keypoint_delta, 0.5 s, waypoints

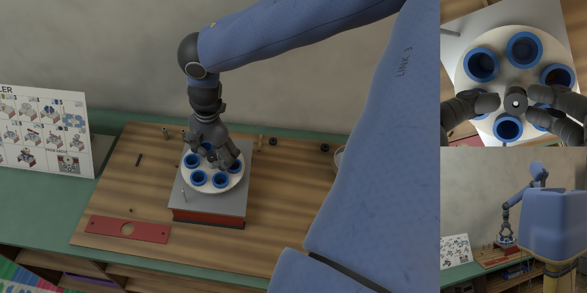R -56 736 524, -1 100 0, 85 0 -52, 29, tips 0 -27 159, 15 25 160, -15 25 160. Camera 907, -3 79 61, 100 4 0

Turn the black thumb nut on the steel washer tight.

R501500499499499454497501542t500500500i500500500m500500500
